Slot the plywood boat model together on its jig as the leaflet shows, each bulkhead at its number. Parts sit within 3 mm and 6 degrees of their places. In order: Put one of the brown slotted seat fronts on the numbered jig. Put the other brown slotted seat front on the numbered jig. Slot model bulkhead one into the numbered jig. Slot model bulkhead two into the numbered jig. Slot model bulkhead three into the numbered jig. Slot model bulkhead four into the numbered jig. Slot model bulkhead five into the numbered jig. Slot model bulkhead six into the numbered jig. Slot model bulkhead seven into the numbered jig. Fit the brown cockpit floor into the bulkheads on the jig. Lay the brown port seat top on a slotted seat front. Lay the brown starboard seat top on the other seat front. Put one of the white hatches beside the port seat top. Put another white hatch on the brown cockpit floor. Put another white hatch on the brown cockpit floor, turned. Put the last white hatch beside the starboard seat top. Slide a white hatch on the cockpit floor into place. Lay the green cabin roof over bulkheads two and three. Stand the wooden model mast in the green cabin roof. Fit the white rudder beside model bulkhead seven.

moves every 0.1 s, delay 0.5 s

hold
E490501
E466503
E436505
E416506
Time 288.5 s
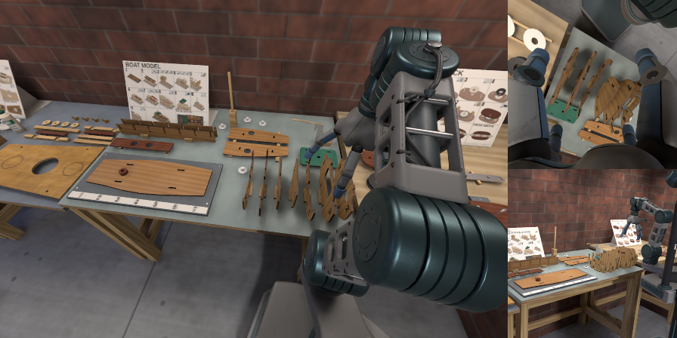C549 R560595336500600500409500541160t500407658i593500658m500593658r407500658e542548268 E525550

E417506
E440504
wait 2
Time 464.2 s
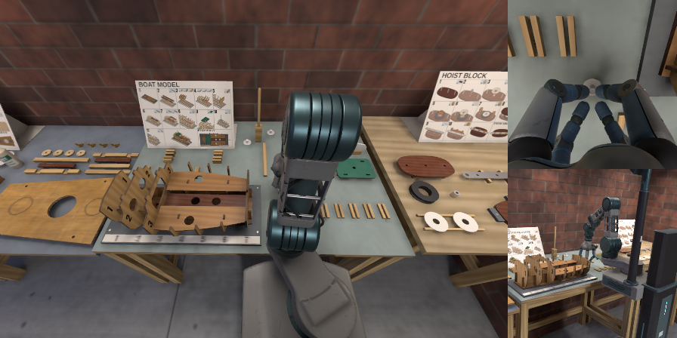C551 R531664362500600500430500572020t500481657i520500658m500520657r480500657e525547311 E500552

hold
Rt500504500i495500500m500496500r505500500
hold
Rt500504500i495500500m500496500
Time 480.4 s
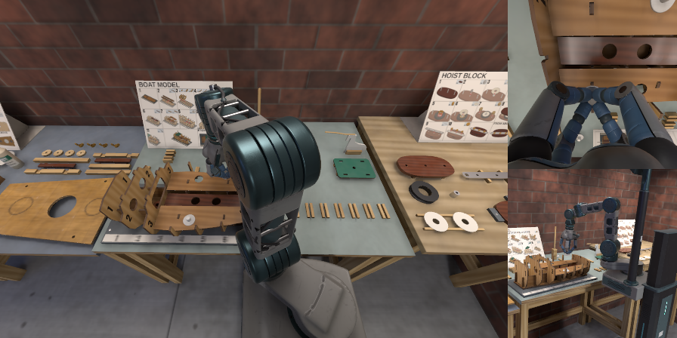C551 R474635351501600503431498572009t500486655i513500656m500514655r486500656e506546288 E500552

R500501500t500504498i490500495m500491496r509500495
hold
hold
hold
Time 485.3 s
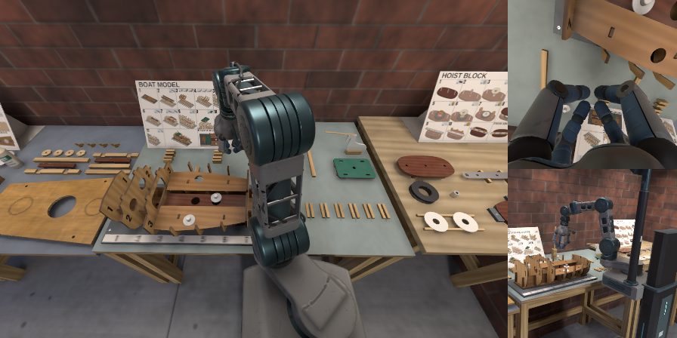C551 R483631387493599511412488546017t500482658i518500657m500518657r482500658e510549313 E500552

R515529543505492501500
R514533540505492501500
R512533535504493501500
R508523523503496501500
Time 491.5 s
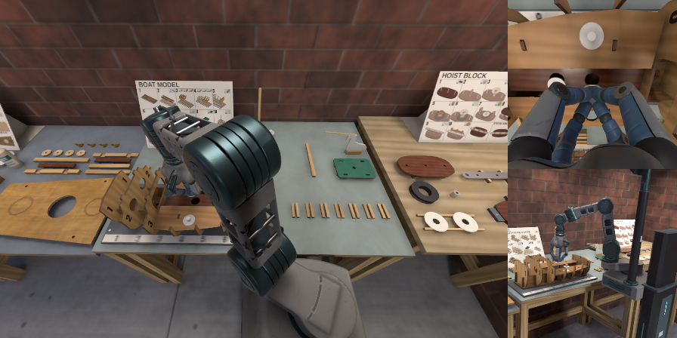C551 R449640342500600502430499571008t500487656i513500656m500514657r486500657e495548292 E500552

R501520494
R501519498i488499494m500488494r514499493
R501514500t500507496i488499493m500487493r515499492
R500509500i488499493r515499492
R500506500i488499493r515499492
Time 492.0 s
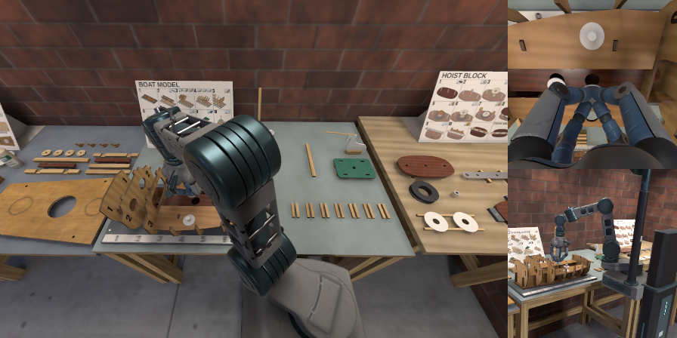C551 R449643341500600502430499571008t500487656i513500656m500514657r486500657e494548292 E500552

R500506499t500506498i490499495m500489495r513499493
R500506500
R501506499t500506497i489499494m500488493r514499492
Rt500507497i486499493m500486492r516499492
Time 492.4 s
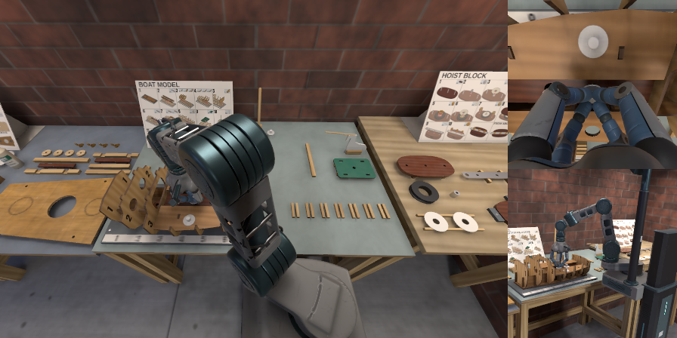C551 R449650340500600502430499571008t500487656i513500656m500514657r486500657e493549294 E500552

Rt500508496i485499492m500484491r517499490
Ri484499491m500483491r518499490
Ri484499491r518499490
Ri484499491r518499490
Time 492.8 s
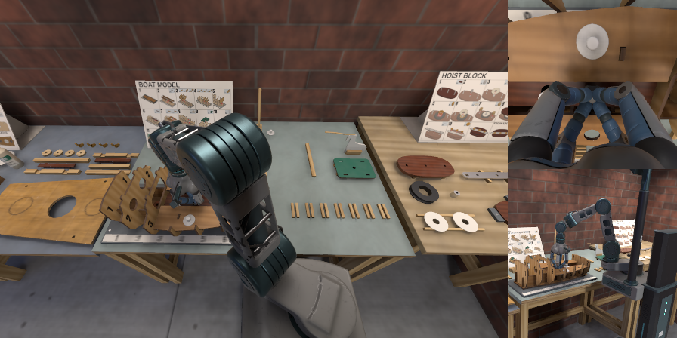C551 R449651340500600502430498571008t500487656i513500656m500514657r486500657e492549295 E500552

R501502499
R501496499
R501490501
R500487504
R500490505
R500495505
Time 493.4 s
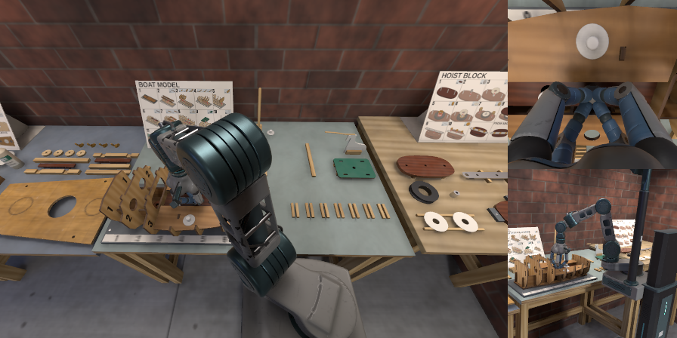C551 R449651340500600502430498571008t500487656i513500656m500514657r486500657e492549294 E500552

hold
hold
hold
R500504497501500500500
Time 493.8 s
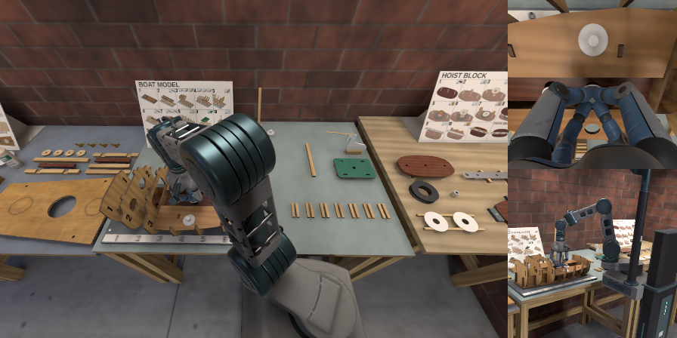C551 R449647341500600502430499571008t500487656i513500656m500514657r486500657e494548294 E500552

R500508494502500500500
R500509494
R500507497
R500507499
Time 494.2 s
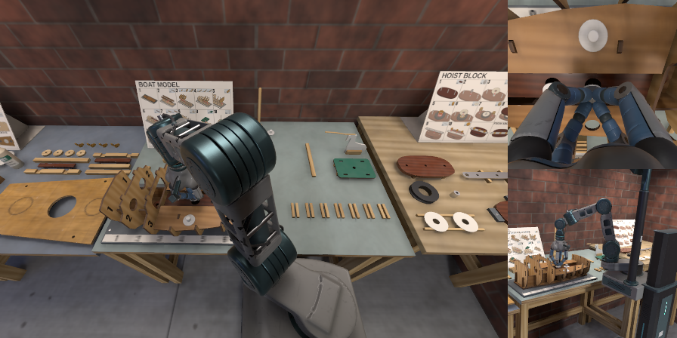C551 R449647342500600502430499571008t500487656i513500656m500514657r486500657e494548294 E500552

R500506500
R500505500
R500506500
R500506500
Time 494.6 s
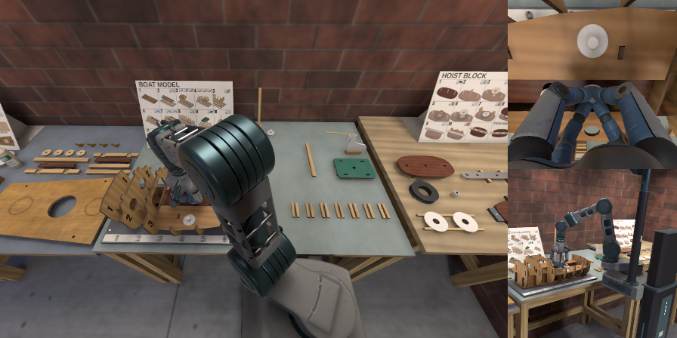C551 R449650340500600504430498571008t500487656i513500656m500514657r486500657e493548293 E500552

R500506499500500500500
hold
hold
R500499500
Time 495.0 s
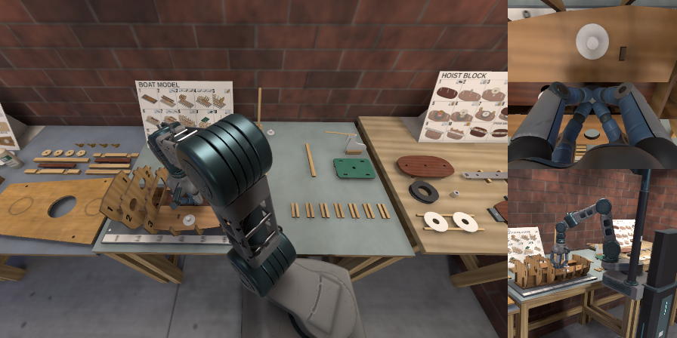C551 R449652340500600504430497571008t500487656i513500656m500514657r486500657e492549294 E500552

R500493500
R500488502
R501488504
R501493505
R500497505499500500500
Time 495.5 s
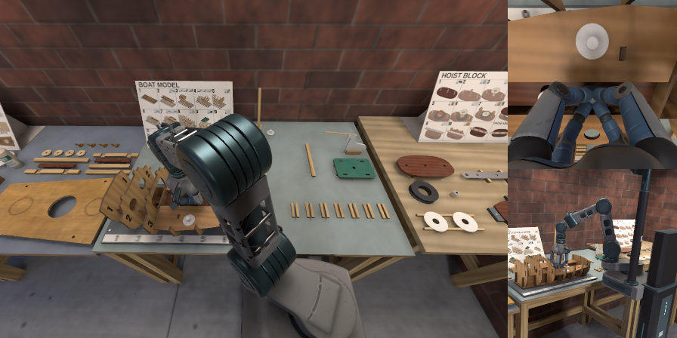C551 R449651340500600504430497571008t500487656i513500656m500514657r486500657e492549294 E500552

hold
hold
hold
R500504496501500500500
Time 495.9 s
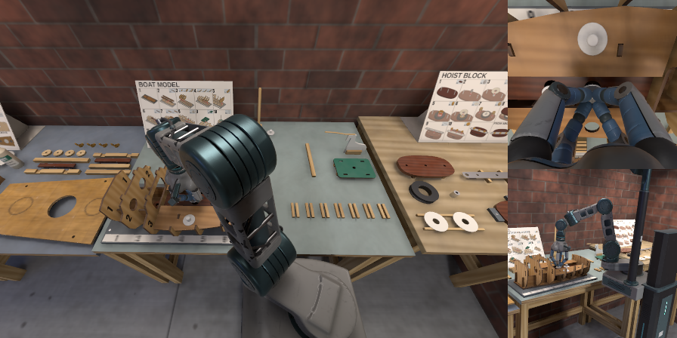C551 R449647341500600504430497571008t500487656i513500656m500514657r486500657e494548293 E500552

R501508493i484499491m500483490r518499490
R501508493501500500500i484499491r518499490
R500507498i484499491r518499490
R500507500i484499491r518499490
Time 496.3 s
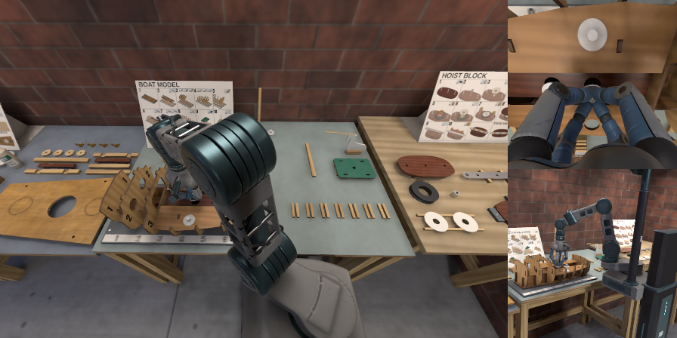C551 R449647342500600503430498571008t500487656i513500656m500514657r486500657e494548294 E500552

R500506500i484499491r518499490
R500505500i484499491r518499490
R500506500i484499491r518499490
Ri484499491r518499490
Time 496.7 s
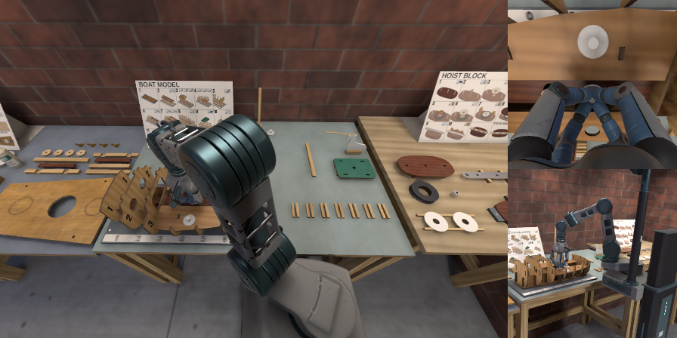C551 R449650340500600504430497571008t500487656i513500656m500514657r486500657e493548293 E500552

R501506499i484499491r518499490
Ri484499491r518499490
Ri484499491r518499490
Rt500507497i484499491r518499490
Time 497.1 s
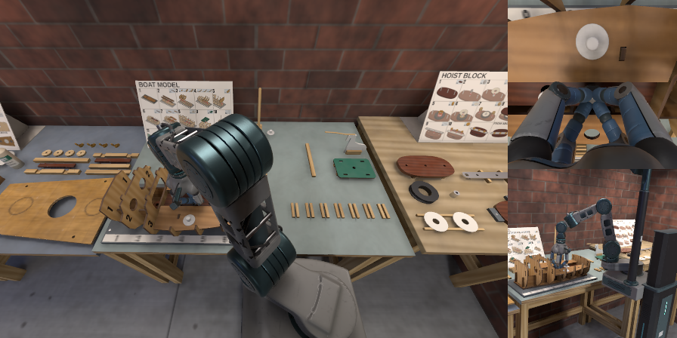C551 R449652340500600504430497571008t500487656i513500656m500514657r486500657e492549294 E500552

R500502499i484499491r518499490
R500496499i484499491r518499490
R501490501i484499491r518499490e501499495
R501487504t500508496i484499491r518499490
R500490505i484499491r518499490
R500496505t500505498i489498494m500488493r513498493
R500499503i489498494r513498493
R500500501i489498494r513498493
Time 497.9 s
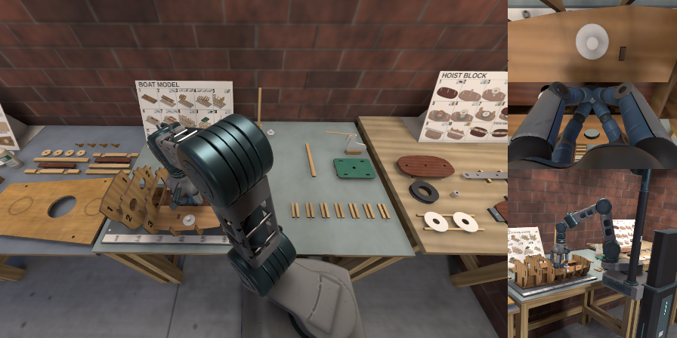C551 R449650340500600504430497571008t500487656i513500656m500514657r486500657e493548292 E500552

Ri489498494r513498493
Ri489498495r513498494
Ri489498495r513498494
R500500499i489498494r513498493
